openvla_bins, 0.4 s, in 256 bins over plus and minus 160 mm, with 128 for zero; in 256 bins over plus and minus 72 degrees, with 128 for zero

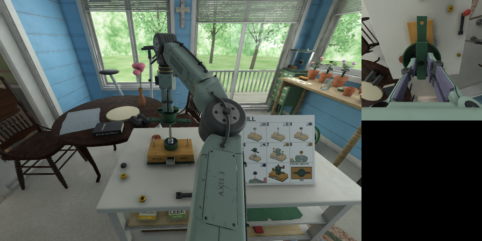R -54 -62 634, 0 86 50, -8 50 -86, 24. Base. Camera 551, 0 -87 -50

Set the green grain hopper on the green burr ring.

130 134 132 128 122 124 0 128 128 128
